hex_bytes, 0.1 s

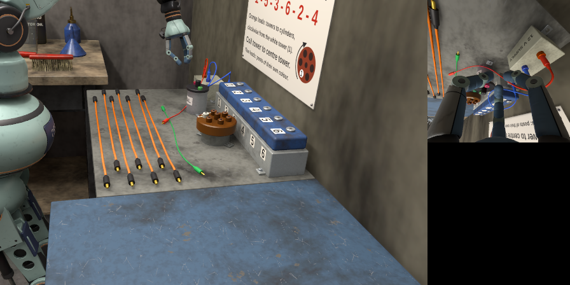R -78 401 1568, 31 92 -24, 93 -24 29, 21, tips 0 -19 146, 16 9 146, -16 9 146. Base. Camera 552, 4 42 91, 100 -8 0

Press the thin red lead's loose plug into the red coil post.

7697A981F8717F5742D91800800800800800800800800800800800800
